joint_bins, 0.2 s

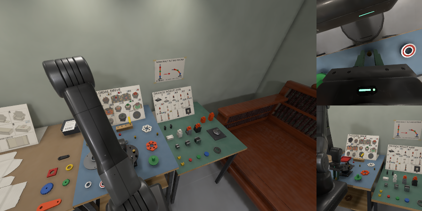R joints -21 45 128 20 19 11, 265 38 18, -20 4 -98, 18 98 0, 26. Torso joints 482. Base. Camera -86 -29 740, 77 -27 -58, -33 -94 0

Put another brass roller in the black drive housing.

128 128 128 128 128 128 0 128 128 128 128
